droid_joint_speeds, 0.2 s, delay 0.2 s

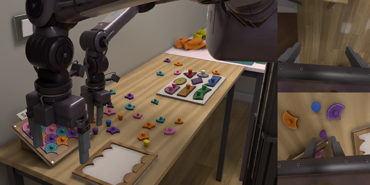R joints 78 15 -107 75 -63 -7 97, 500 -36 56, 4 6 -100, -80 60 0, 34. L joints 129 64 -142 98 -72 14 -172, 463 410 234, 0 0 -100, -93 36 0, 110. Torso joints 842. Base. Camera 251 950 609, 9 -91 -40, -99 -10 1

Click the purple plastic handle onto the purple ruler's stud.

[0.00, 0.00, 0.00, 0.00, 0.00, 0.00, 0.00, 0.69, 0.00, 0.00, 0.00, 0.00, 0.00, 0.00, 0.00, 0.00, 0.000, 0.000, 0.000, 0.00]
